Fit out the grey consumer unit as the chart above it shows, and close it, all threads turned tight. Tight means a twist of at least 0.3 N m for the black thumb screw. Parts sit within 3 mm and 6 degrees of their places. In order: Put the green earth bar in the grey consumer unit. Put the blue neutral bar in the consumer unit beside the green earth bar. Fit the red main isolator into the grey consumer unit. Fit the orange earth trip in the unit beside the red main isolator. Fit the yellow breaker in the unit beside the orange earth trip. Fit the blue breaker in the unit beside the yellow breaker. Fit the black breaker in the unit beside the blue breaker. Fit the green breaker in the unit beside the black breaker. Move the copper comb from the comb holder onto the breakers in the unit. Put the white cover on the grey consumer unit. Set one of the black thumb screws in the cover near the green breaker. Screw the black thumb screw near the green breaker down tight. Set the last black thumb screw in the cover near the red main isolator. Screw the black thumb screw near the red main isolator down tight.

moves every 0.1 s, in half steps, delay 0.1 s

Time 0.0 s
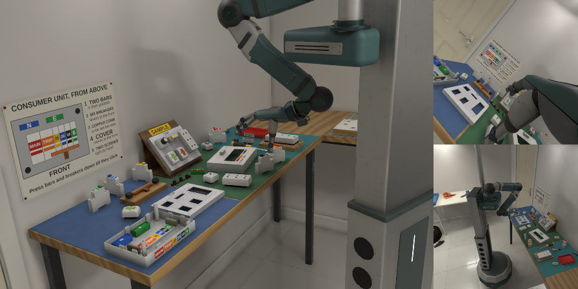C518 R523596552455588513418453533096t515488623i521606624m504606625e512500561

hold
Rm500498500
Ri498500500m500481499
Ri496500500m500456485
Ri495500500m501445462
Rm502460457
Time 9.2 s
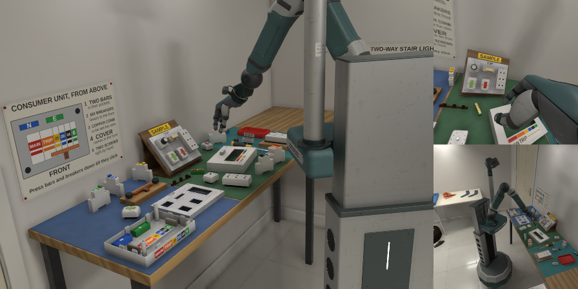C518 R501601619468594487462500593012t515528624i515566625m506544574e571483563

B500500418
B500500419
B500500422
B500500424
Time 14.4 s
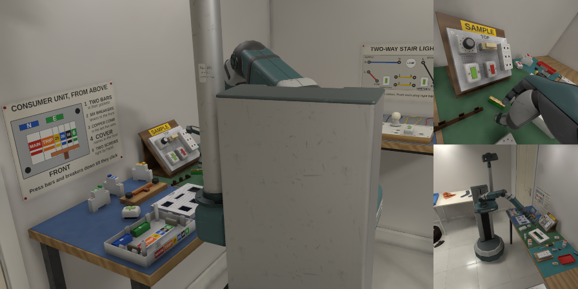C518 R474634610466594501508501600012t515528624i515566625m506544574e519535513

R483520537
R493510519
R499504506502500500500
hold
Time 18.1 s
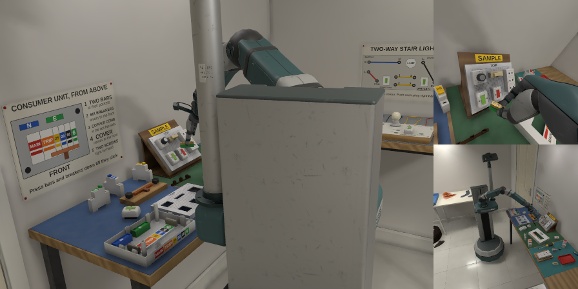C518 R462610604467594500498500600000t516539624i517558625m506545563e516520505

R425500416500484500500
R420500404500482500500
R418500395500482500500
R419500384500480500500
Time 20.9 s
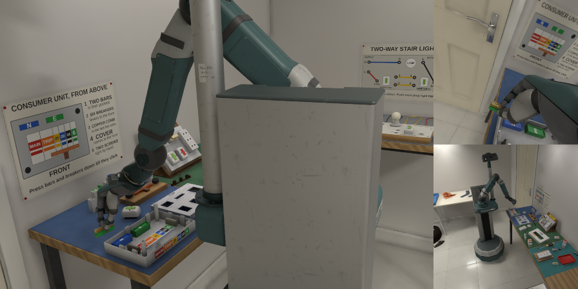C518 R421622477476594477429499571000t516539624i517558625m506545563e494496457

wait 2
B501500500
Rt504514495 B508500503
B520500508
B535500514
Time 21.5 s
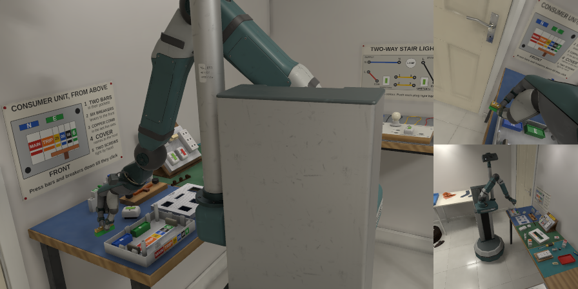C518 R422622478476594477429499570000t516539624i517558625m506545563e496495460

B547501519
R502500502 B555501523
B559501524
R500500498 B560501523
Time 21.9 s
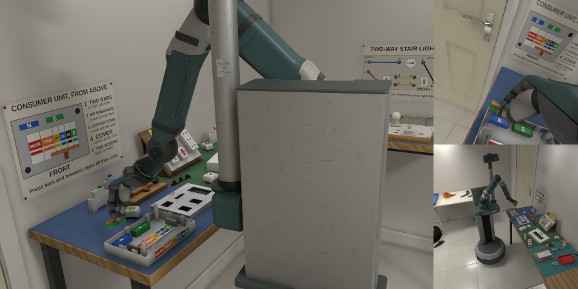C518 R427622489477594476425499567000t517539624i517557625m506545563e502495472

B556501523
Rt501514494 B548501520
R500500498 B537501515
B524501509
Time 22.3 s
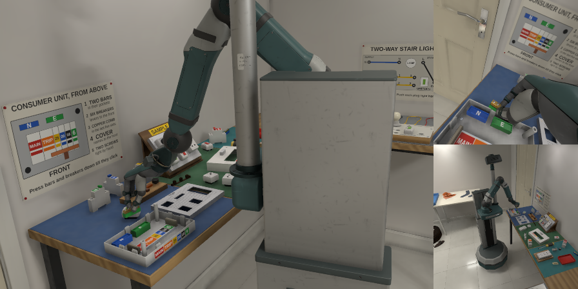C518 R434622502479594474421499561000t517539624i517557625m506545563e509495491

B510500503
hold
hold
hold
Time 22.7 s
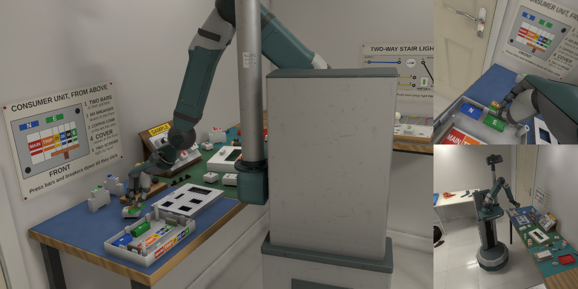C518 R436622506479594474420499560000t517539623i517557625m506545563e511495496

hold
hold
hold
hold
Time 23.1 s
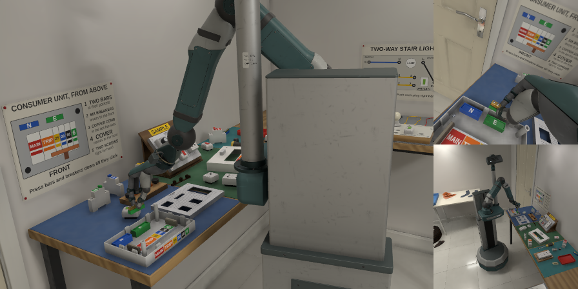C518 R436622506479594474420499560000t517539623i517557625m506545563e511495496

hold
R497500496500500498500
R493500491497500496500
R491500491497500494500
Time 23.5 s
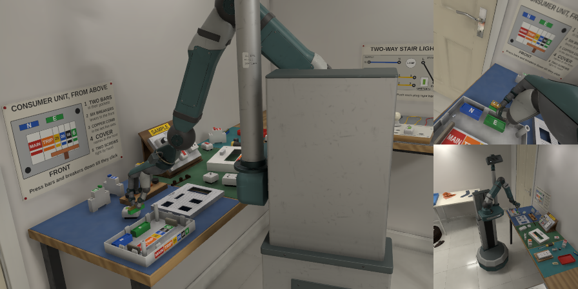C518 R435622505480594474420500560000t517539623i517557625m506545563e511496495

R493500491497500494500
hold
R500500498
hold
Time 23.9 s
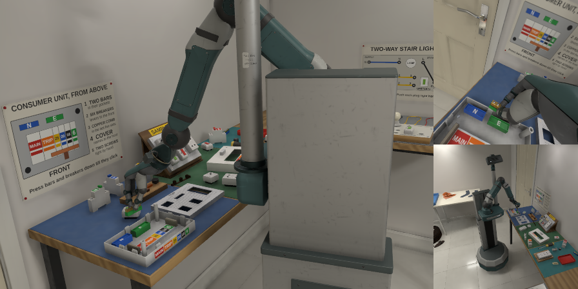C518 R434622504483594472420503560000t517539623i517557625m506545563e511496495

hold
B504500503
B517500513
B531501524
R503500504 B537501530
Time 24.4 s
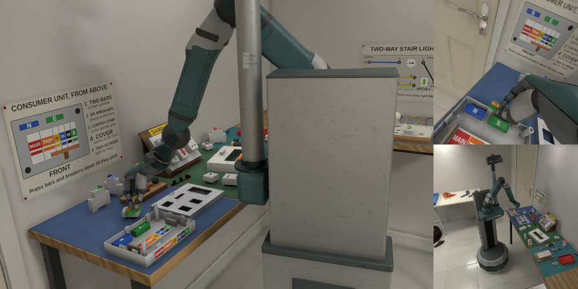C518 R435622505484595472418503558000t517539623i517557625m506545563e512496499

B530501524
B515500512
Rt501514495
hold
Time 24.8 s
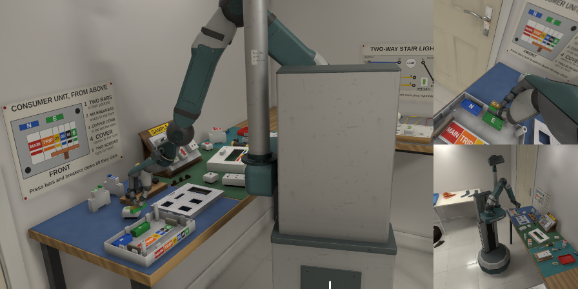C518 R437622507485594470415503553000t517539623i517557625m506545563e513496505

hold
hold
hold
hold
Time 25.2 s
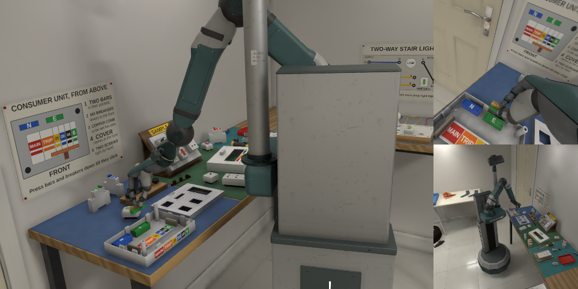C518 R437622507485594471415503553000t516539624i517557625m506545563e513496504

R500510500
R500522502
R500526502500502500500
R500526500
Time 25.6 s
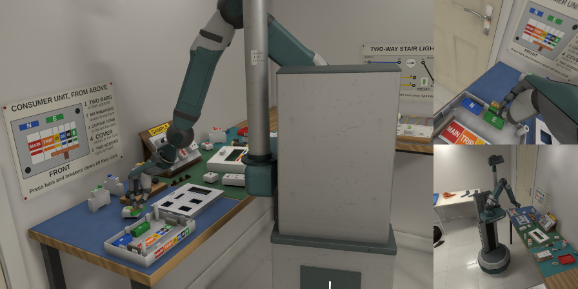C518 R437625507485594471415503553000t516539624i517557625m506545563e512497505

R502526500
R500526500
R500524500
R500522500
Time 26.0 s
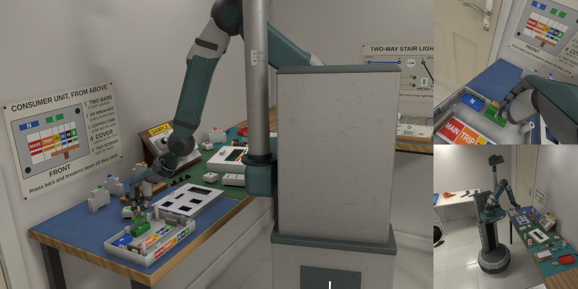C518 R437631507485594470416503554000t516539624i517557625m506545563e507502505

R500518500
R500514500
R502510500
R502508500
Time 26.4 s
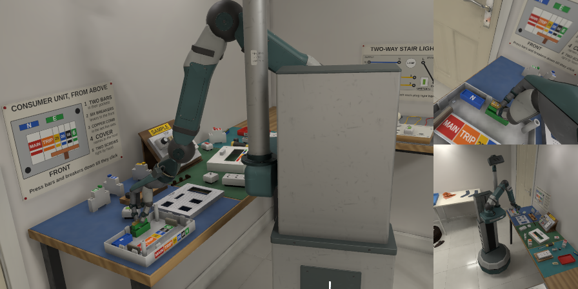C518 R436635507485594470416503554000t516539624i517557625m506545563e505504506

R500508500
R500506500
R500504500
hold
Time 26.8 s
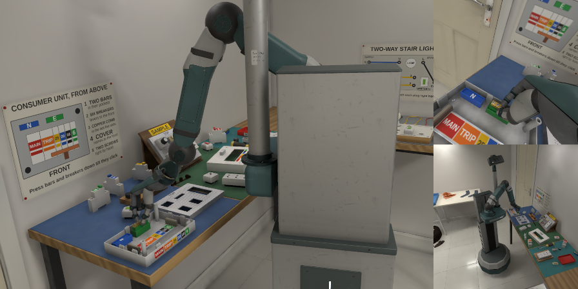C518 R437636507485594470416503554000t516538624i517557624m506545563e504505506

R500504500500500500500
hold
Rt502519493i503482493
R500508500t504530486i505472485m500500501
R500512500t504534482i504468481
R500518500t503535482
R500524502t504535481m500500499
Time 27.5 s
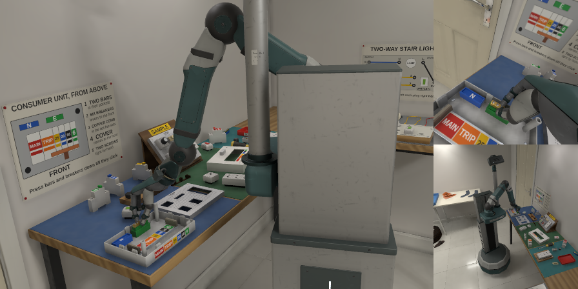C518 R436636507484594471416502554000t517538624i517555624m506545564e504506506

R502532502
R502536502
R502536502
hold
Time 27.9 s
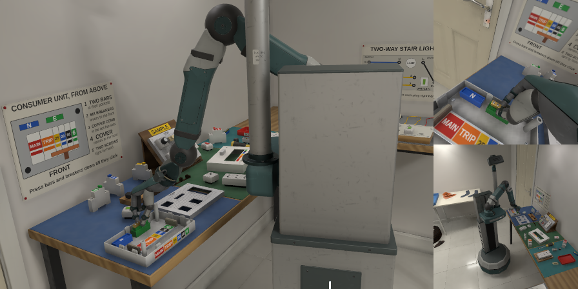C518 R437637507483594471416501554000t517538624i517555624m506545563e503507506

hold
R500518500
R500502500
R500496500
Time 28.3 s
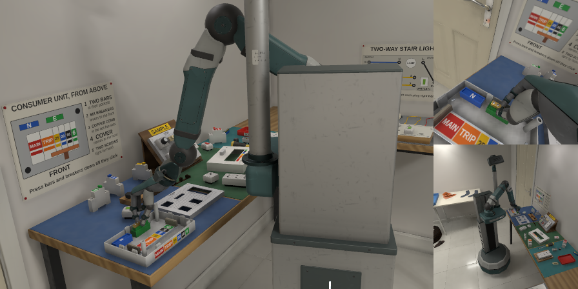C518 R436636507484594470416503554000t516538624i517555624m506545563e504506506

R500494500
R500494500
hold
hold
Rt502519493i503483493
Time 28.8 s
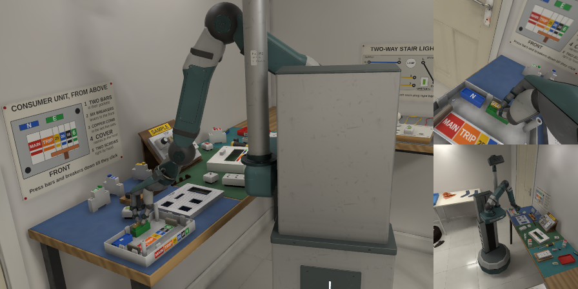C518 R437636507485594470416503554000t516538624i517555624m506545563e504505506

Rt501500500i500499500
Rt500498500i498502500
R500496498t499497499i496504499
Rt500497499i499504499
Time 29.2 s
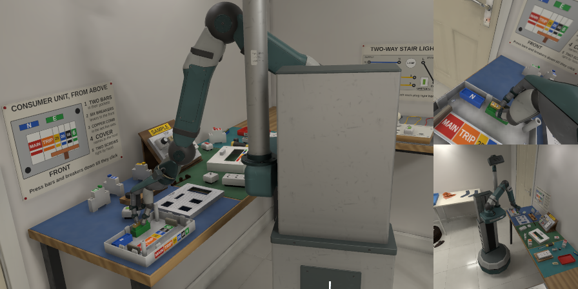C518 R436635507485594470416503554001t516535624i517558624m506545563e505505506

Ri499503500
Rt500496500i499501500m500499502
Ri499501501m500499506
R500484500t499495501i499505501m500499509
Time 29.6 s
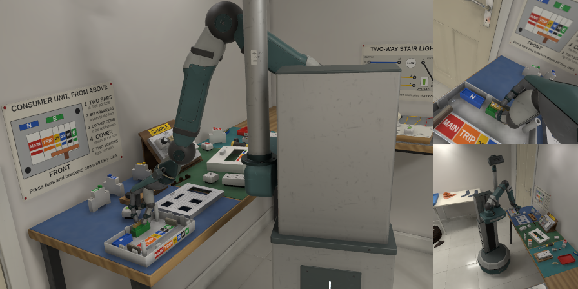C518 R436635507485594470416503554006t516531624i516561624m506544565e505505506

R500456500
R502422502m500500505
R503388506502500500500
R505374521508496499500i499501500m500500502
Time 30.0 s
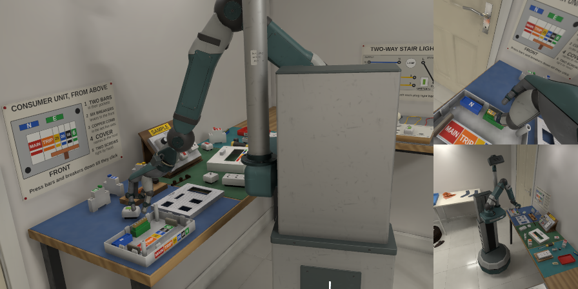C518 R436623508484594471416503554012t515528624i516566625m506543572e511498505

R511382547516490498500
R517414574526484496500
R524456596533478493500
R532486613541474492500
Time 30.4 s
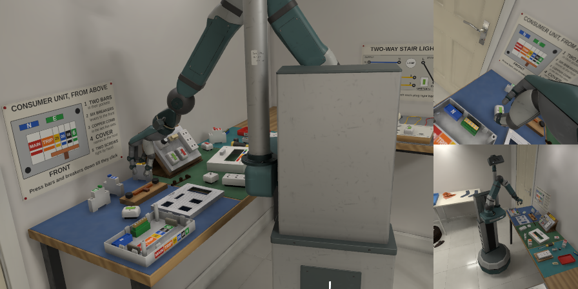C518 R440601523489599487410496544012t515527624i515567625m507543574e530485507

R544496623545472490500
R554500624545472488500
R562502620544472486500
R562502610542474484500
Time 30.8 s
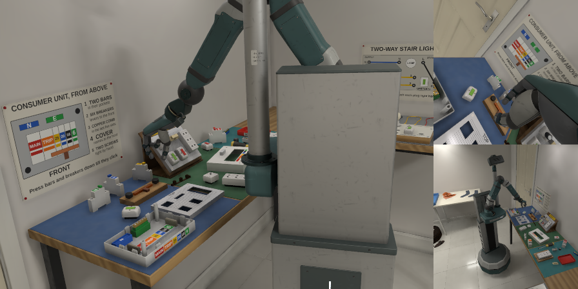C518 R450601550497598519403493522012t515527624i515567625m507543574e534484514

R560502596538478484500
R551500576530482486500
R540500553521488489500
R525502531511494494500
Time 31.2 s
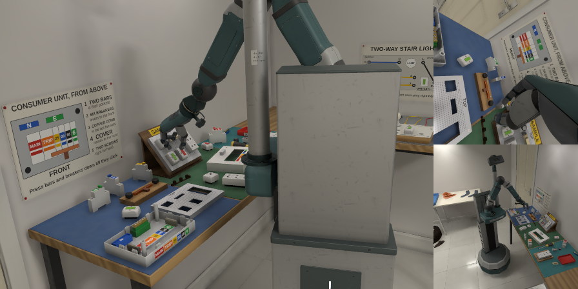C518 R461600567502592540400499507012t515527624i515567625m507543574e537483518

R510502515506498497500
R503500506
hold
hold
B502500499
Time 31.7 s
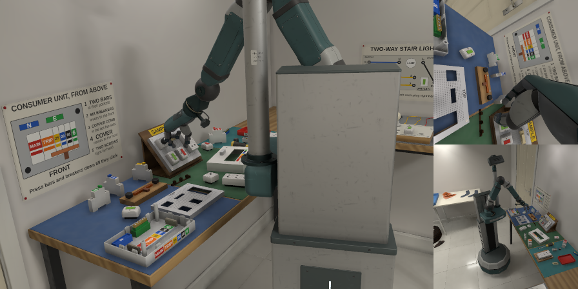C518 R462601569503591542400500506012t515527624i515567625m507543574e537483518

B508500497
B517500494
B526500492
B534500490
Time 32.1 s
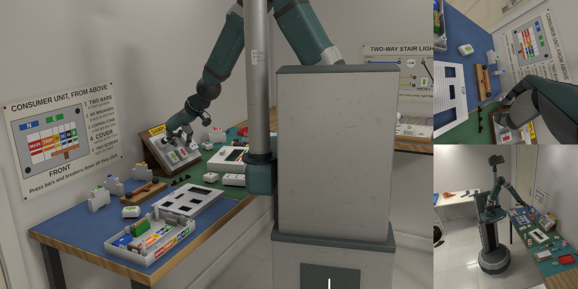C518 R465601575503591542400500508012t515527624i515567625m507543574e540483525

B541500487
B549499483
B555499481
B560499480
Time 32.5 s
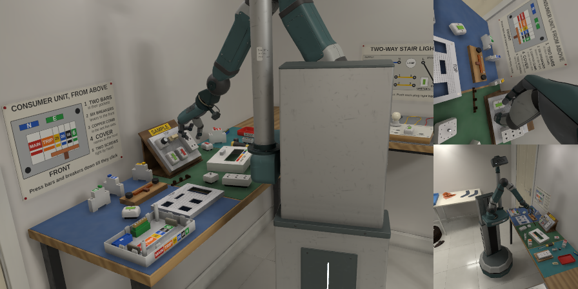C518 R473601594505591542401500511012t515527624i515567625m507543574e545483540

B564499478
B567499476
R502500502 B569499476
B570498475
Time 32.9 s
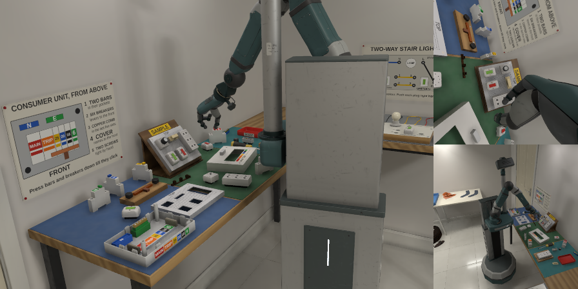C518 R489601626508591542402500518012t515527624i515567625m507543574e558483567

B570498474
B569498476
B566499478
B562499479
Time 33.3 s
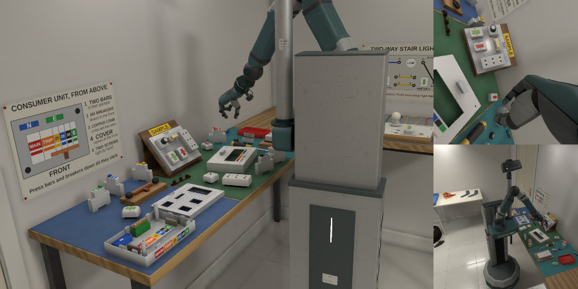C518 R513601665511591541404500526012t515527624i515567625m507543574e578483603

B557499480
B551499481
B545499484
B538499487
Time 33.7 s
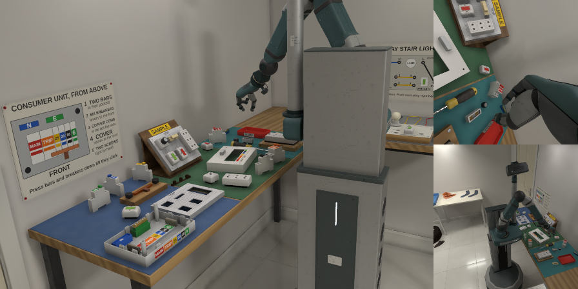C518 R529601688513591540405500531012t515527624i515567625m507543574e589483620

B530500490
B521500494
B513500495
hold
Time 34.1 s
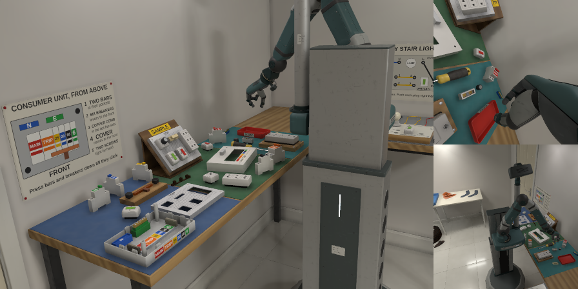C518 R540601702514591539406500534012t515527624i515567625m507543574e597483632

hold
hold
hold
hold
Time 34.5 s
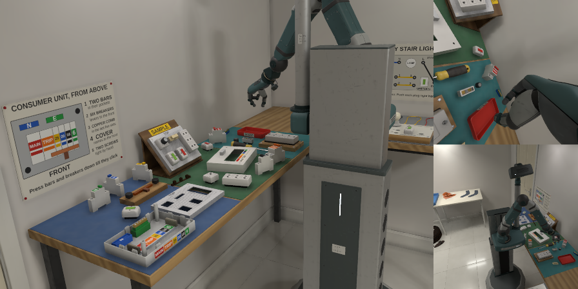C518 R541601703515591540406500535012t515527624i515567625m507543574e598483633

R493508509
R481518521
R467532539
R455542555
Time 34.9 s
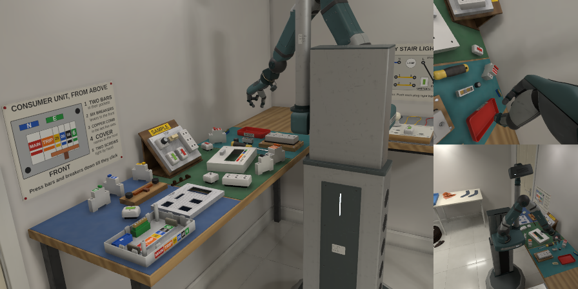C518 R538603706515591540406500535012t515527624i515567625m507543574e594487638

R443554569
R436562578
R429568585502498500500
R426568587
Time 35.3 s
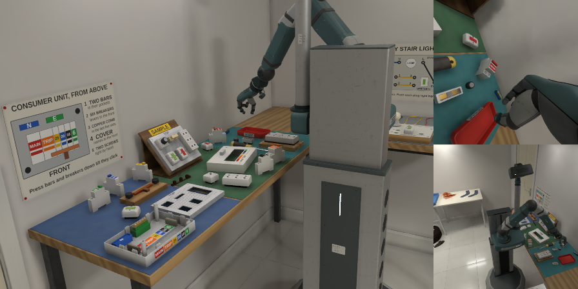C518 R526616722515591539406501535012t515527624i515567625m507543574e582502652

R427568583
R431566581
R439558571
R448548560
